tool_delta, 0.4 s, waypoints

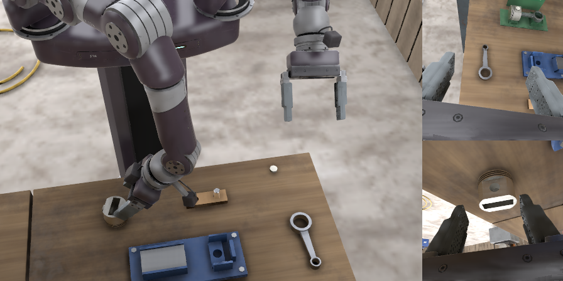R -182 982 653, -57 82 9, -16 0 -99, 68. L 203 782 718, 3 62 -78, -100 -3 -6, 94. Base. Camera 1052, 0 77 64, 100 0 0

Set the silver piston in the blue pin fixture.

R515507549499492498500 L500501500500500500500 B500500500
